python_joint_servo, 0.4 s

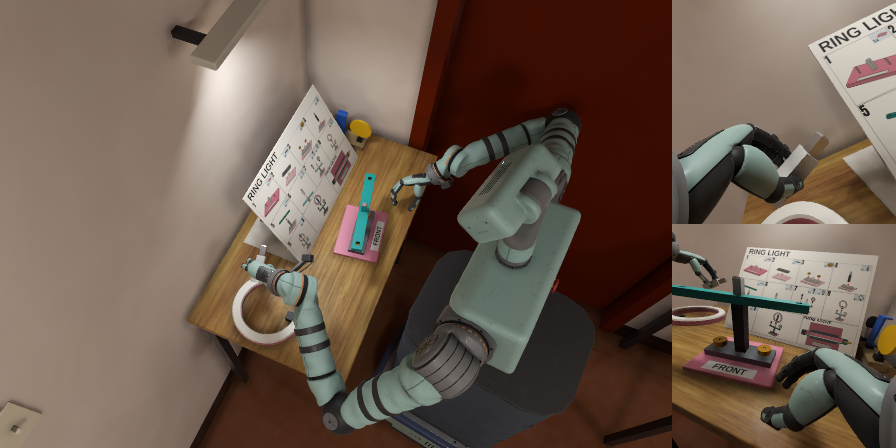R joints -1 76 -25 128 59 -24 60, 360 -229 50, -4 61 -79, 99 10 2, 34, tips 13 16 105, 20 62 105, 6 63 105. L joints 31 34 -20 114 32 -81 87, 576 185 134, 39 -30 -87, -90 -30 -31, 17, tips 13 -23 104, 20 -54 105, 5 -52 105. Torso joints 217. Base. Camera 121 570 1364, 25 -42 -87, -86 -52 1
right.servo_j([-0.021, 1.324, -0.441, 2.239, 1.037, -0.424, 1.044])
right.gripper.move(0.034)
right.move_thumb(0.013, 0.016, 0.105)
right.move_index(0.020, 0.062, 0.105)
right.move_middle(0.006, 0.063, 0.105)
left.servo_j([0.539, 0.593, -0.345, 1.991, 0.558, -1.408, 1.510])
left.gripper.move(0.017)
left.move_thumb(0.013, -0.023, 0.104)
left.move_index(0.020, -0.054, 0.105)
left.move_middle(0.005, -0.052, 0.105)
torso.move(0.217)
base.move(0.000, 0.000, 0.000)

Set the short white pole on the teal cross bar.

right.servo_j([-0.019, 1.323, -0.444, 2.237, 1.037, -0.424, 1.043])
right.gripper.move(0.035)
right.move_thumb(0.012, 0.015, 0.105)
right.move_index(0.020, 0.063, 0.105)
right.move_middle(0.005, 0.063, 0.105)
left.servo_j([0.421, 0.460, -0.318, 2.279, 0.516, -1.507, 1.704])
left.gripper.move(0.002)
left.move_thumb(0.015, -0.044, 0.097)
left.move_index(0.019, -0.045, 0.102)
left.move_middle(0.004, -0.042, 0.100)
